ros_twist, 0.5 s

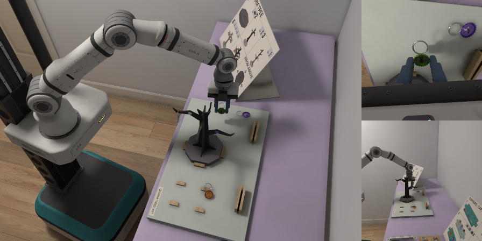R 612 323 862, 3 -14 -99, 94 35 -2, 30. Base. Camera 947 -516 1915, -33 53 -78, 88 47 -6

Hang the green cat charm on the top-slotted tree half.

twist: {linear: {x: 0.093, y: -0.080, z: 0.164}, angular: {x: 0.65, y: 0.48, z: -0.85}}
gripper: {position: 0.022}
cmd_vel: {linear: {x: 0.000, y: 0.000}, angular: {z: 0.000}}
